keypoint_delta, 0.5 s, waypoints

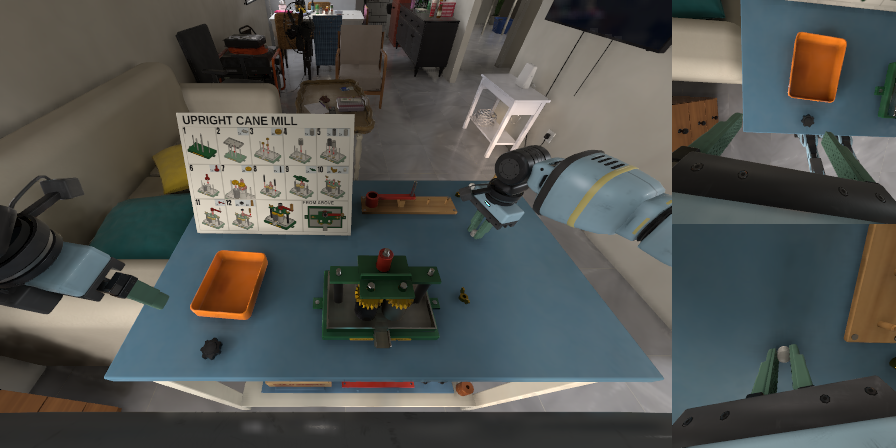R 376 491 416, -1 100 0, -25 -1 97, 17. L -311 324 157, 2 99 16, 98 1 -18, 110. Base. Head 0 48. Camera 509, 0 74 67, 100 0 0

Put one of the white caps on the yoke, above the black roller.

R383362418505501520495501477 L500500500 B500500500
